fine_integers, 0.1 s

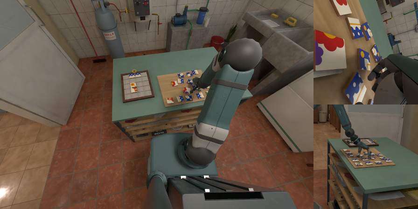R 577 -180 29, 8 -42 -90, 98 20 0, 32, tips 16 15 109, 16 79 109, 7 43 74. Base. Camera 7 172 723, 50 -1 -87, -2 -100 0
57698,-18037,2906,17550,21464,-3980,3173,1578,1452,10871,1558,7940,10936,654,4310,7442,0,0,0

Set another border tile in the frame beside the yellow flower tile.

57753,-17933,2250,17566,21462,-3971,3193,1570,1431,10874,1556,7917,10949,655,4311,7453,4,0,-2
